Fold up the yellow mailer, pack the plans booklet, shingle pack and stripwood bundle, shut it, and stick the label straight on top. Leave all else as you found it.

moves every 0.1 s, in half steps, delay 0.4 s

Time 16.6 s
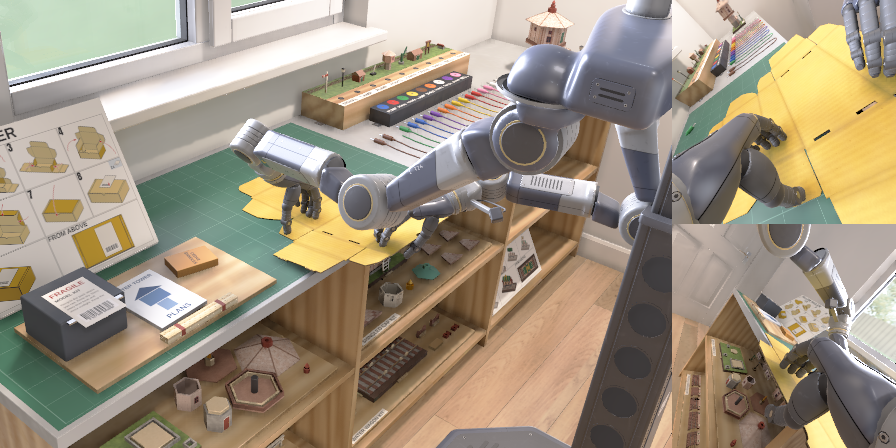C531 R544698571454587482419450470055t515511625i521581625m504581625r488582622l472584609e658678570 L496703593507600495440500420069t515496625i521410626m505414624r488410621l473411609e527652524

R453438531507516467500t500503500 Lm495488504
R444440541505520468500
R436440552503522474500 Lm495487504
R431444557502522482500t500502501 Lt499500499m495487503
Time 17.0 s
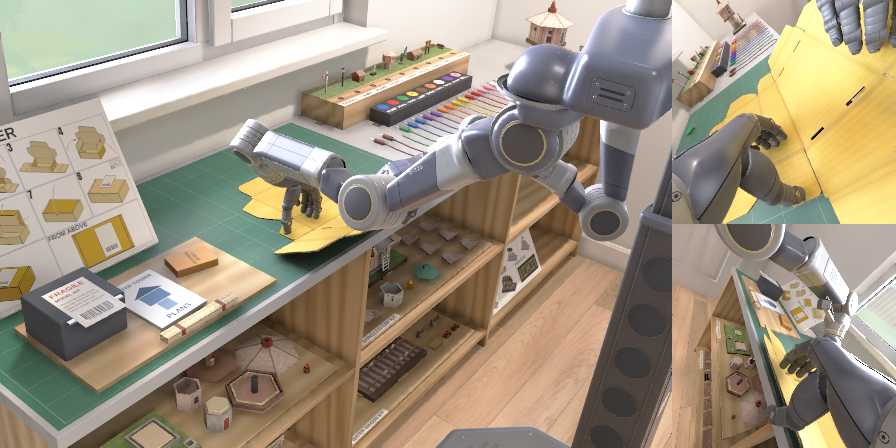C531 R538683575476597493406475475054t514512624i521581625m504581625r488582622l472584609e635679584 L496702593507600496440501420069t515496625i521410626m504413625r488410621l473411609e527652524

R426452562501520488500t500502501
R423460564502518492500 Lm495486503
R428470563501518494500
R438480554501516496500t500502500
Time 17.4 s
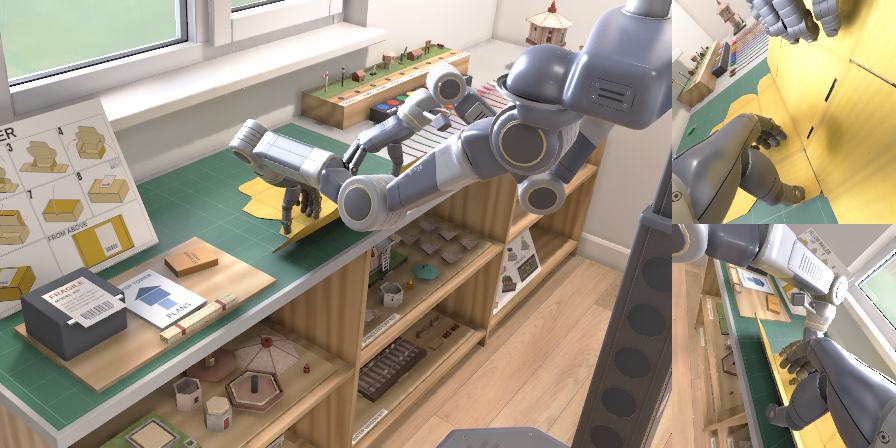C531 R527669585497600499401497490053t514513624i521581625m504581625r488582622l472584609e608669595 L496702593507600496440501420068t515495625i521410626m504413625r488410621l473411609e527652524

Lt499501500
R511506494500496502500 Lm494486503
R546518465499488506500
R564526448501484506500
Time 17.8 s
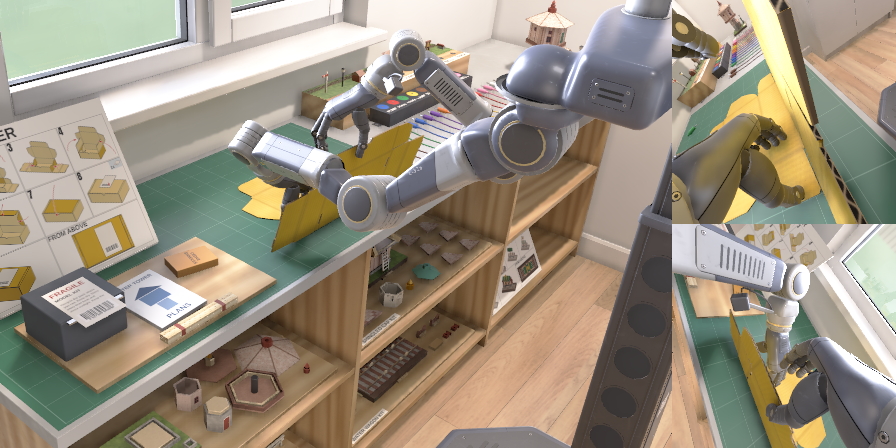C531 R512661598503600499400503504053t515513625i521581625m504581625r488582622l472584609e593657600 L496702593508600497440502420069t515495624i521410626m504412625r488410621l473411609e527652523

R567536443501480506500 Lt499502501m494485503
R564544446499480506500 Lm494485503
R559548453498482508500 Lm494484502
R549548461498482512500 Lt499503500
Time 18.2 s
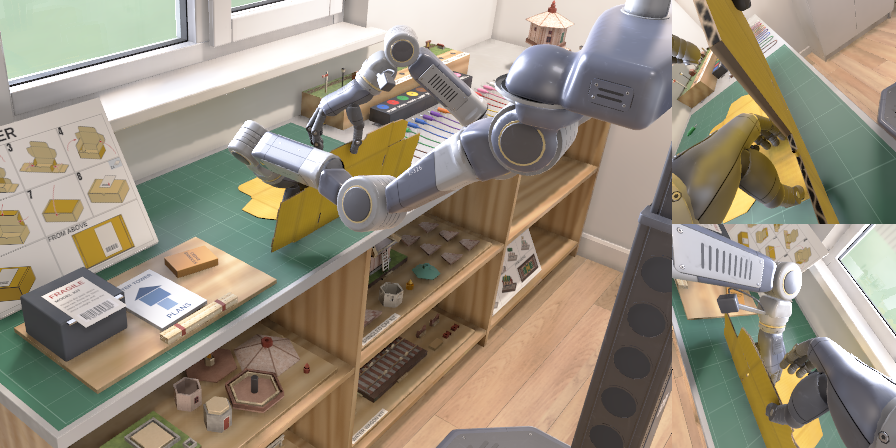C531 R516663594501600499400501500052t515513625i521581625m504581625r488582622l472584609e600664598 L496702593508600496440502420069t515495624i521410626m504412625r488410621l473411609e527652523

R546534465495484513500t500500499
R551512462495488513500
R541500470498494510500t500499500 Lt499504499m495483502
R517500487499498504500
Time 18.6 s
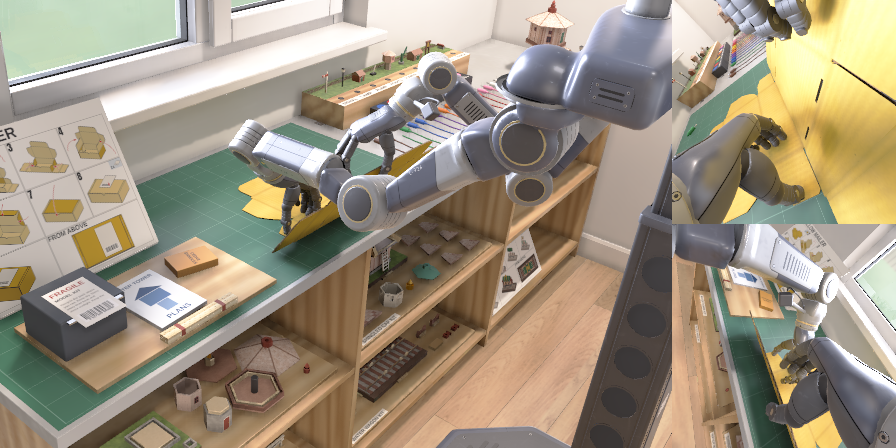C531 R530671582494600499401494486052t515514625i521581625m504581625r488582622l472584609e617674591 L496702593507600496440501420068t515495625i521410626m504412625r488410621l473410609e526652524

Rt500499500
Rt500499500 Lt501500500
R497502504 Lm495483502
R506498520498502498500 L497528493489494506500t501503500i500497500m494480501r500497500l500495498
